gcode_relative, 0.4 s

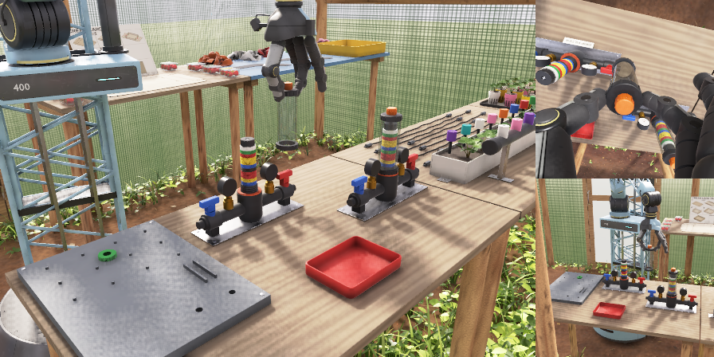R 520 491 253, -1 -1 -100, -41 91 0, 41, tips 0 -34 175, 30 94 176, 0 30 178, -30 94 177. Camera 1447 -19 459, -83 41 -37, 45 89 -2

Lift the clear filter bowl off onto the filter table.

G91 G1 X-17.2 Y33.6 Z-36.7 A-0.3 B-0.2 C-36.9 S25.9
